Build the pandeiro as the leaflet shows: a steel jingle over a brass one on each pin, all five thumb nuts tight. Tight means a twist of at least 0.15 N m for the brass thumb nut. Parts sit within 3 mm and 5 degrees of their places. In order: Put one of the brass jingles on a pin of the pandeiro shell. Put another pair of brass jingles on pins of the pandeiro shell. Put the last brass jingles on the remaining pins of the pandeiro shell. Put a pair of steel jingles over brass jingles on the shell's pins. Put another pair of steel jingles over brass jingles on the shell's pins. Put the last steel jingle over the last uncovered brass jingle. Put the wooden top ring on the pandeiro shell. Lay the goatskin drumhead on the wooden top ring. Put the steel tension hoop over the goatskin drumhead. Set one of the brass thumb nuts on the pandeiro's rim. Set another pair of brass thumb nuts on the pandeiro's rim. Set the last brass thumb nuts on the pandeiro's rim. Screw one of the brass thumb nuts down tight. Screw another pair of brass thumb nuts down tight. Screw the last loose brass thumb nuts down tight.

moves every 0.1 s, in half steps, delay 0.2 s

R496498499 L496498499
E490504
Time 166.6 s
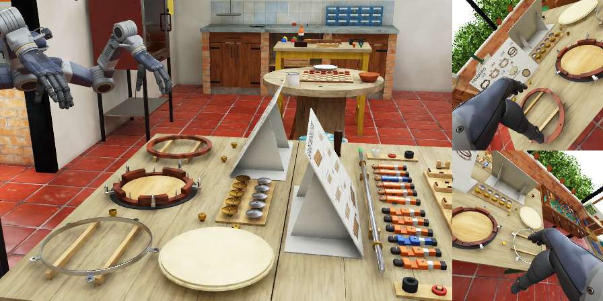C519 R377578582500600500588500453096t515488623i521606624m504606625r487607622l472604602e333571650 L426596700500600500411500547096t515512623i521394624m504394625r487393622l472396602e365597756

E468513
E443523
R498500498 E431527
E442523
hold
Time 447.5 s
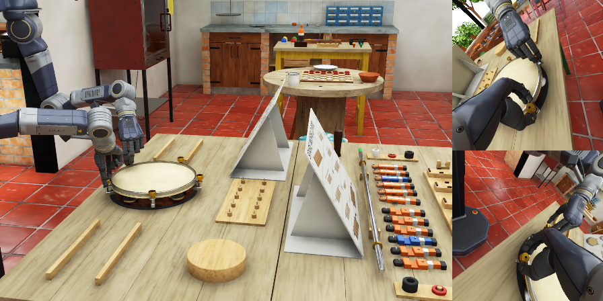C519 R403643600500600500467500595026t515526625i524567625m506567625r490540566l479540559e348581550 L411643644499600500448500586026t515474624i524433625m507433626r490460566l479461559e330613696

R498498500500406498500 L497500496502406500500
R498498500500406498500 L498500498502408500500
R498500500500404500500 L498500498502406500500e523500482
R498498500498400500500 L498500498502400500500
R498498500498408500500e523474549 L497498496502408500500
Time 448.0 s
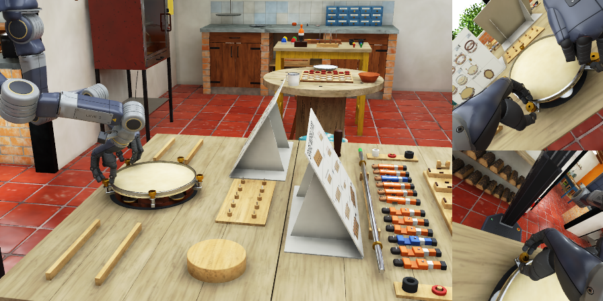C519 R403643601500600501405500532026t515526625i524567625m506567625r490540566l479540559e365571568 L411643644499600499401499512026t515474624i524433625m507433626r490460566l479461560e326614693

R498498500500446500500 L500498498504446499500
L497498496502482500500
hold
hold
L498500500
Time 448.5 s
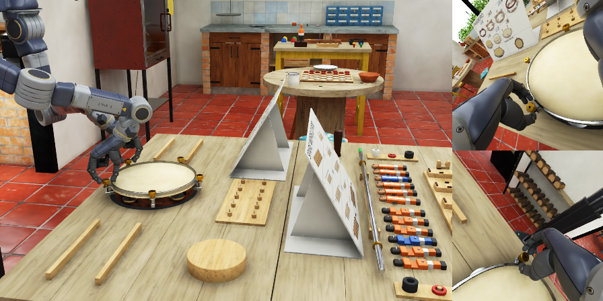C519 R403643601500600500402500481026t515526625i524567625m506567625r490540566l479540559e368568574 L411643644500600499408500460026t515474624i524433625m507433626r490460566l479461560e333613689

hold
L500502500
hold
L498500500
hold
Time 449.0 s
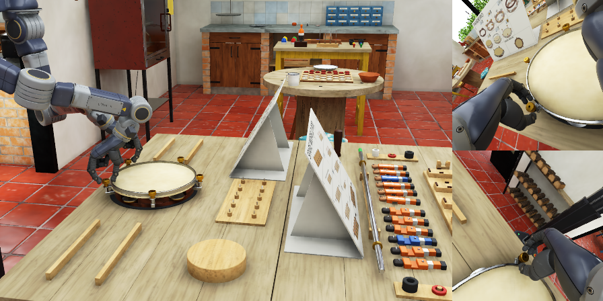C519 R403643601500600500402500481026t515526625i524567625m506567625r490540566l479540559e368568574 L411644644500600500408500461026t515474624i524433625m507433626r490460566l479461560e334613689

hold
R498500498t500506500i500494500m500495500 Lt500494500i500505500m499506500
Ri500490500 L500498500t500489500i500510500
Rt500506500i500495500m500494500 Lt500493500m500506500
R498498498500502498500t500505500i500499500m500499500 L498498500500502500500t500501500i500505500
R498498500500510498500t501508498i499497499m500496499 L498498500500510500500t501495498i499501499m500503498
R498500500500522500500t502515495i498492498m499493497r500500497l500500498 L498500500500524500500t501486496i499504498m499507497r500500498l500500498
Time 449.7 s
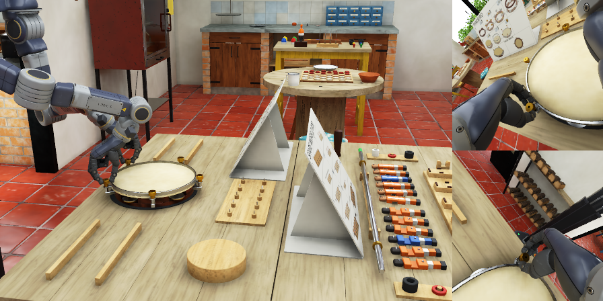C519 R403643600500600500402500482017t515531625i524562626m506563626r490540566l479540559e368568573 L412643644500600500408500461016t515470625i524440626m506437626r490460566l479461560e334613689

R498500498500554500500i498492497m499492496 L498500500500554500500t502478493i498508497m499509496r500500497
R496498501500586500500r500500497l501500497 L498498500500584500500t501478493i498509497m500509496l501500497
R496498501500596500500t502512496r500500497 L498498500500596498500m500509496r500500497
R498498500500594500500t502513496r500500497l501500498e459524434 L498498500500596498500m500510496r500500497l501499497
R498498500500594500500m500494498r500500497l500500498 L500498500500594498500
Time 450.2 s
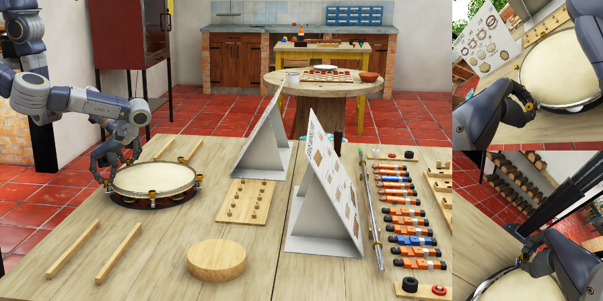C519 R403643600500600500407500538014t515532624i524561625m506562625r490540562l479540556e363572565 L411644644499600500401499517014t516468624i523440625m506438625r491460563l479461557e325614693

R498498500502594500500 L500498500498594498500r500500497l500500498
R498498500502594500500r500500497l500500498e427540434 L500498500498596500500l500500498e550494509
R498498500500600500500 L500498500500602500500m500509496r499499497l500500498
R498498500500606500500r500501498l500501498 L500498500500606500500
R500500500500608500500e402546463 L500498500500608500500t500479492i499508497l500499498
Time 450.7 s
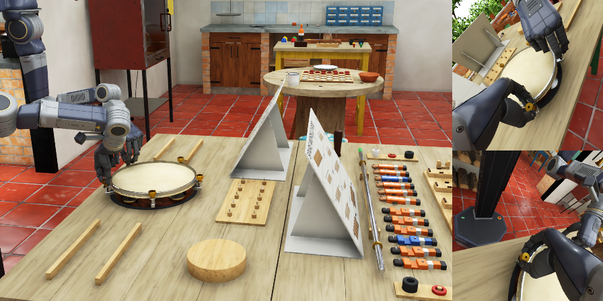C519 R403644600500600500472500596014t515532624i524561625m506562625r490540559l479540553e344582547 L411644644500600500452500588014t516468625i523440625m506439625r491460559l479460553e333613695

R500500500500606500500t502515495i499492498m500493497r500501499l500501498 L500498500498608500500
R500500500500604500500t502517494i498491497m500492497r499501499 L500498500498608500500t499479492r500499499
R498500500500604500500t502519493i498490496l500501499 L500498498500606500500
R498500502500602500500m500492497r499501499 L500496498500604500500
R500498502500602500500i498490497r500502499 L498496498500604500500t498480493r500499499l500499499
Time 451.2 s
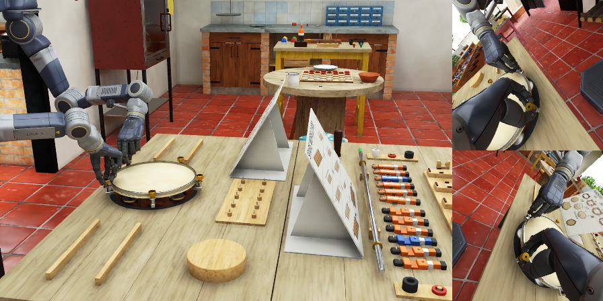C519 R403644600499600500557500582013t515533624i524561625m506562625r490541557l478541551e319595543 L412644644500600499539500592014t516468624i524440625m506439625r490459557l478459552e359603696

R502498500500602500500 L498496498502604500500
R502498500498604498500 L498496498502604500500
R500498500498606500500 L498496498502606500500
R498498498498608500500e537514558 L498496498502608500500
R498500498496608501500 L498496498502608500500
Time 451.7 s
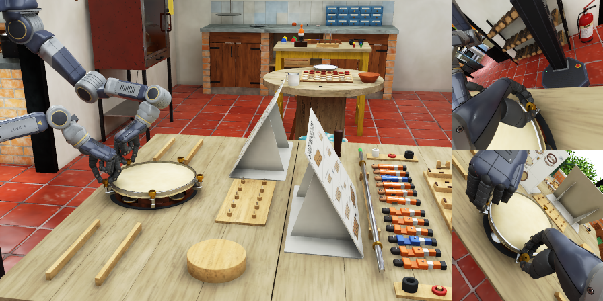C519 R403643601500600501599500490013t514531624i524559625m506561625r490543556l478542551e309610565 L412644644501600499599500511014t516468624i524440625m506439625r490458556l478458551e377587685

R500498498496600501500 L498496498502602500500e513470461
R498496498498564500500 L498496498502564500500
R498496498498524500500 L496496501502524500500
hold
L496496499
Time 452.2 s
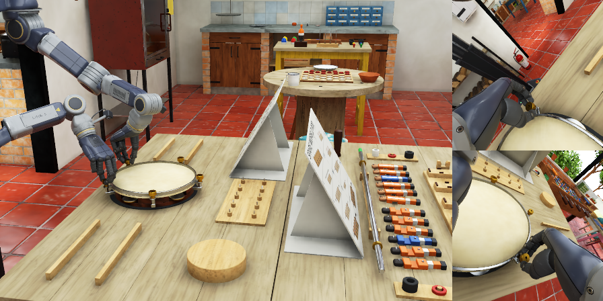C519 R403643601501600501571500429013t513532624i524559625m506561625r490543556l478542551e322608571 L412644644500600498584499446014t515467624i524440625m506438625r490458556l478458551e380581678

Rt503515496i499494498m500495498 Lt499485495i499507498m500508497r500499500
Rt501505499i500498499m500498499 L496496499502500500500t499495499i500502499m500503499r500499500
R499498496498498500500t500499500i500501500m500501500 L496496499502498500500t500501500i500499500m500499500r500501500
R500498498500490500500t500498500i500502500m500502500 L496496501502490500500t500502500i500498500m500498500r500501500
R498498498500478500500t500498499i500504500m500504500 L496496501500478500500t500503500i499497500m500497500
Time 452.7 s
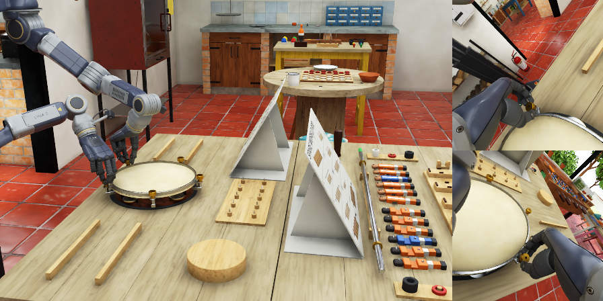C519 R403643600500600500571500430016t513530625i524560625m506561625r490543556l478542551e323608571 L412644644500600500584500446016t516469625i525439625m506437626r490457556l478458551e380581678

R496500499500444502500t500498499i500505500m500505500e456508484 L496498501500444500500t500503500i500496500m500496500
R496502501500410502500t501498499i500505500r500499502l500498504 L496498501500410500500t500504500i499495500r500501502l500502504
R498500500500394500500t501498500i500504500r500498506l500499503e439504469 L496498503500396500500t500502500r500501506l500501503e487528551
R498498502500392498500r500499504l501498506 L498498502500394500500l501502506
R498498502500394498500t501500500r500499503l501499504e501466418 L498500502500394500500l500501503
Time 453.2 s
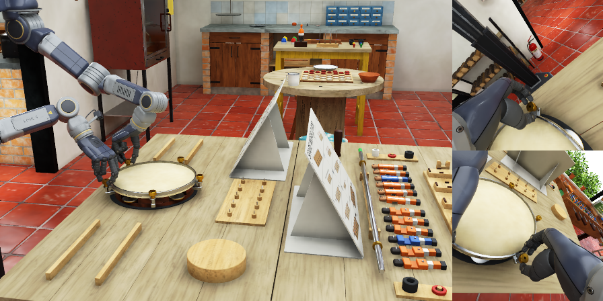C519 R403643600499600500596501472025t514526624i524565625m506567625r490542557l478541553e310610567 L411643643500600500600500493025t516473625i524434625m506433626r490459557l478459553e378585685

R496500503502396500500t501501500r500498503l500500503 L498500502500396500500r500500502l500500503
R496500499502396502500r500498504l500500502 L498500502500398500500r500500502l500500502
R496500499502396502500l500500502 L498498500500398500500
R498498500502396502500r500500502 L496498501500396500500r500500502
R498496500502394502500r500501501 L496500501500396500500r500500502l501500501
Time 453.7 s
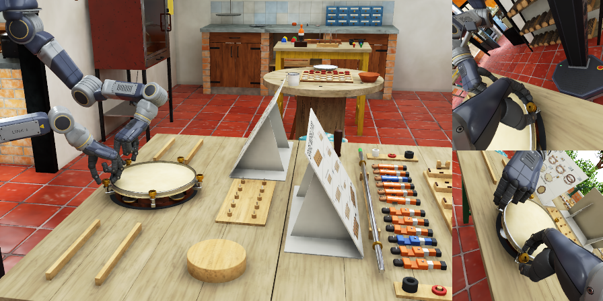C519 R403644600500600499577501564026t515526624i524567625m506567625r490539564l478540558e318596544 L412643644500600500561500579026t515473625i523432625m506432626r490459563l478460558e361601697

R498496502502392500500r500501501 L498500502500394500500
R501496504502390500500 L498498502500394500500r500500502l500500501
R501496504502392500500 L496498501500394500500
R499496504502392500500 L498500498500394500500l500501501
R498498502500396500500e595450564 L498500498500398500500
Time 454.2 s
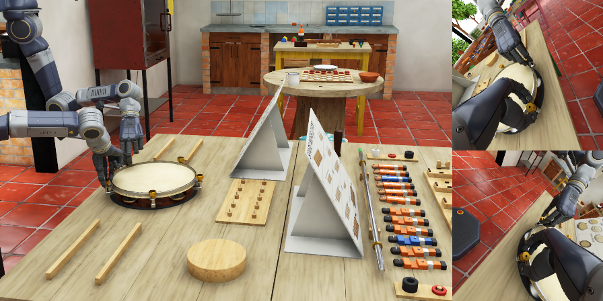C519 R403643600500600499487501599026t515526624i524567625m506567625r490540566l478539559e343583546 L412643644500600500467500594026t515473625i523432625m506432626r490459566l479460559e334612696

R498498502500404500500 L498498498502404500500
R498498500500406500500 L496500499502406500500
R498498500500406500500 L498500498502408500500
R498498500498406500500e546466575 L498500498502406500500e525496481
R498500500498400500500 L498500498502400500500
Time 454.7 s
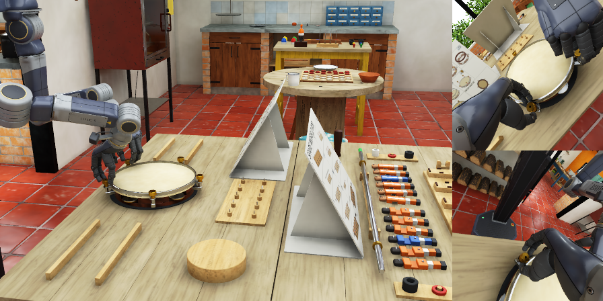C519 R403643600500600501409500541026t515526624i524567625m506567625r490540566l478539559e363572564 L411643644499600499402500521026t515473625i523432625m506432626r490459566l479461560e325614694

R500500500500408500500 L497500496502408500500
R498500500500446500500 L500498498502446500500
hold
hold
R496498501
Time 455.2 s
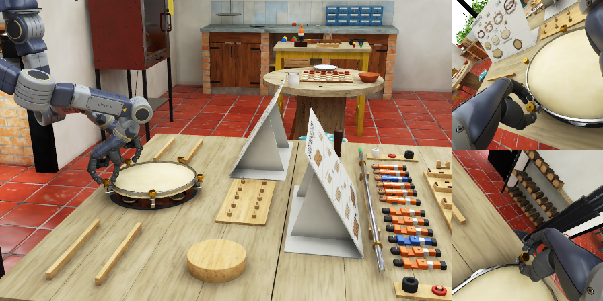C519 R403643600500600500402500481026t515526624i524567625m506567625r490540566l478539559e368568574 L412643644500600499408500461026t515473625i523432625m506432626r490459566l479461560e333613689

hold
hold
L496498499
hold
hold
Ri500499500m500499500 L498502500t500498500i500501500m500503500
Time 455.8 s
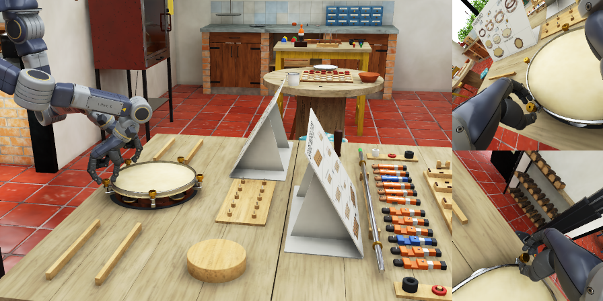C519 R403643600500600500402500481026t515526624i524567625m506567625r490540566l478539559e368568574 L411643644500600500408500461026t515473625i523432625m506432626r490459566l479461560e333613689

Rt500509500i500491500m500490500 L498502498t500494500i500510500m500506500
Rt500502500i499500500m500499500 Li500511500
R498500500500502500500t501509498i499497499m500496498r500500498l501500499 Lt499495500i500505500m500506500
R498500500500510500500t501513496i499496498m500494497r500500497l501500497 L498500500500508500500t499499499m500502499
R496498501500522500500t502517494i499492497m500492496 L496500501500524500500t500492497i499505498m500505497r500500499l500500499
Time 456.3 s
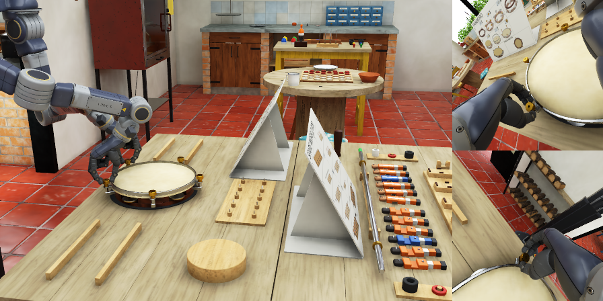C519 R403643600500600500402500481018t515530624i524563625m506564626r490540566l478539559e368568574 L411643643500600500408500461017t515469625i524438626m506436626r490459566l479461560e334613689

R496498499500554498500t501515495i499493498m500492497r500500497 L496500501500556500500t501485495i499509497m500507496r500500497l501500497
R496498499500586498500t501510497i499496499m500493497r500500497l501500498e481514455 L496500501500584500500t501484495i499510497m500509496
R496498501500596500500m500493498l501500498 L496498499500596500500t502482495i498510497r500500497l501499497
R496498501500594500500t501511497r500500497l500500498 L498498498500596498500t502481493i498510496m499510496r500500497l501500497
R498498500502594500500t500510497l500500498e448530428 L498498498498594498500
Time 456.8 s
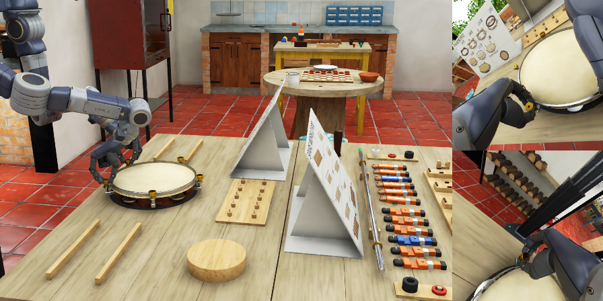C519 R403644600500600500404500529015t515533623i523562624m506563625r490540561l479539556e363572565 L411644644499600500400499508014t515467624i525440626m507438625r490460564l479461557e325614693

R498498500502594500500r500501497l500500498 L498498498498594498500t502481493r500500497l500500498
R498498500500596500500l500501498 L498498498498596500500r499500497l500500498e550494509
R498500500500600500500 L498498498500602500500
R498500500500604500500e405546448 L498498498500606500500r500499497l500499498
R498500500500608500500r499501499l500501499 L498498498498608500500
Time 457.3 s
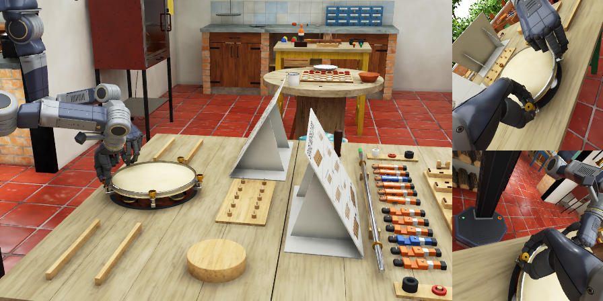C519 R403643600500600500463500593015t516533623i523562624m506563625r491541558l479540552e345582547 L411644644499600500444499583013t515468624i524441625m505439625r490460559l479461554e333613695

R498500500500606500500t500512496i499495499 L498498498498608500500
R500500500500602500500t501514496i499494499m499492497l500501499e417538493 L498496498498604500500
R500500500500600500500t501516494i499493498m499491496r500502499 L497496496500600500500i498508498m500508497r499499499l500499499
R500500500500598498500 L497498496500598500500
R500500500500598498500t501518494i499493498m500492497 L497498496500600502500
